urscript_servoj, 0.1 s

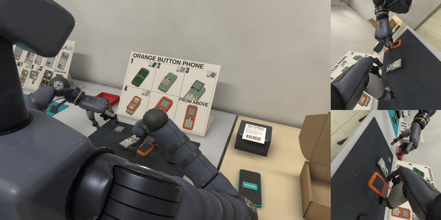R joints 46 28 -52 124 34 -79 -15, 504 -32 54, 53 -16 -83, 29 96 1, 27, tips 15 17 125, 15 74 125, 6 45 63, -10 43 56, -22 41 51. L joints 32 43 -21 108 87 -70 -49, 520 159 63, 28 -26 -92, -15 94 -31, 44, tips 15 -4 125, 15 -82 115, 6 -44 74, -10 -41 66, -21 -39 60. Torso joints 600. Base. Camera -165 -354 575, 82 33 -47, 39 -92 4
servoj([0.8008, 0.4848, -0.9039, 2.1586, 0.5907, -1.3870, -0.2584]) # right
rq_move(182) # right
set_thumb([0.015, 0.017, 0.125]) # right
set_index([0.015, 0.074, 0.125]) # right
set_middle([0.006, 0.045, 0.063]) # right
set_ring([-0.010, 0.043, 0.056]) # right
set_little([-0.022, 0.041, 0.051]) # right
servoj([0.5592, 0.7429, -0.3635, 1.8906, 1.5147, -1.2293, -0.8587]) # left
rq_move(139) # left
set_thumb([0.015, -0.004, 0.125]) # left
set_index([0.015, -0.082, 0.115]) # left
set_middle([0.006, -0.044, 0.074]) # left
set_ring([-0.010, -0.041, 0.066]) # left
set_little([-0.021, -0.039, 0.060]) # left
set_torso([0.600])
set_base([0.000, 0.000, 0.0000])

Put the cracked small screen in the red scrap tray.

servoj([0.7751, 0.5227, -0.9174, 2.2344, 0.5147, -1.4001, -0.2374]) # right
rq_move(222) # right
set_thumb([0.016, 0.030, 0.123]) # right
set_index([0.016, 0.060, 0.123]) # right
set_little([-0.021, 0.042, 0.051]) # right
servoj([0.6757, 0.6787, -0.4574, 1.8024, 1.5039, -1.3175, -0.8783]) # left
rq_move(168) # left
set_thumb([0.015, -0.013, 0.112]) # left
set_index([0.016, -0.073, 0.107]) # left
set_little([-0.021, -0.038, 0.059]) # left
set_base([0.000, 0.000, 0.0006])
